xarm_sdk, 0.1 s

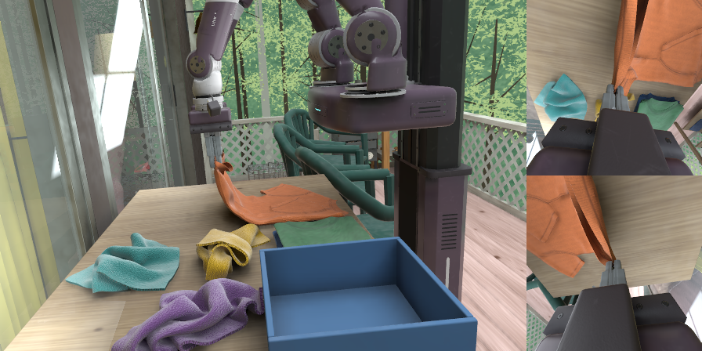R 415 -115 165, -1 0 -100, 100 -1 -1, 3. L 400 71 166, -1 1 -100, -100 0 1, 5. Base. Camera 327 1017 373, -4 -97 -26, -100 6 -8
right.set_servo_cartesian([415.0, -114.8, 165.4, -179.5, 0.0, 89.4])
right.set_gripper_position(24)
left.set_servo_cartesian([400.1, 71.4, 166.0, 179.4, 0.4, -89.7])
left.set_gripper_position(45)
base.move(0.0, 0.0, 0.0)

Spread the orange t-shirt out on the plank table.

right.set_servo_cartesian([417.0, -114.5, 164.6, -179.3, 0.0, 89.5])
right.set_gripper_position(15)
left.set_servo_cartesian([402.1, 71.7, 165.1, 179.3, 0.4, -89.7])
left.set_gripper_position(58)
